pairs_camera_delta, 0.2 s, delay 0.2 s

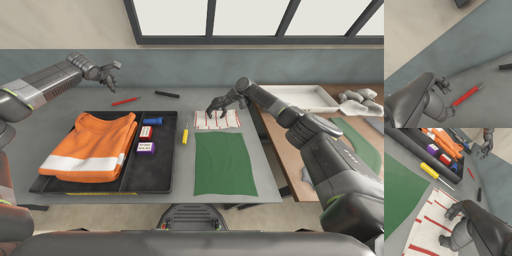R 138 -66 729, 0 60 80, -99 -8 6, 44, tips 15 18 124, 24 76 125, 6 77 125, -10 41 66, -21 39 60. L -410 -213 670, -4 48 87, 33 83 -45, 34, tips 15 -22 124, 24 -71 125, 6 -71 125, -10 -41 66, -22 -39 59. Base. Head 0 50. Camera 560, 0 -60 -80

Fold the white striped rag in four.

R: position x=+4 y=+4 z=+0 rotation rx=-0.1 ry=-1.7 rz=-2.4 grip=+1 thumb thumb_x=+0 thumb_y=+0 thumb_z=+0 index index_x=+0 index_y=+0 index_z=+0 middle middle_x=+0 middle_y=+0 middle_z=+0 ring ring_x=+0 ring_y=+0 ring_z=+0 little little_x=+0 little_y=+0 little_z=+0 | L: position x=+0 y=+0 z=+0 grip=+1 thumb thumb_x=+0 thumb_y=+1 thumb_z=+0 index index_x=+0 index_y=-1 index_z=+0 middle middle_x=+0 middle_y=-1 middle_z=+0 ring ring_x=+0 ring_y=+0 ring_z=+0 little little_x=+0 little_y=+0 little_z=+0 | base forward=+0 left=+0 turn_left=+0.0
